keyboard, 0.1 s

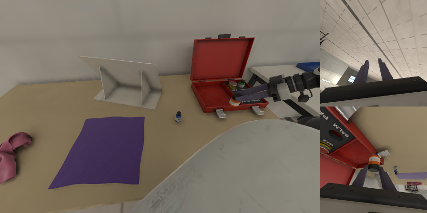R 395 373 450, -63 67 39, -53 0 -85, 44. L -748 186 -515, -61 61 -50, 79 49 -35, 36. Base. Head -38 45. Camera 504, 0 70 71, 100 0 0

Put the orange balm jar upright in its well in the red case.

R> d20 f1 w20 e8 x7
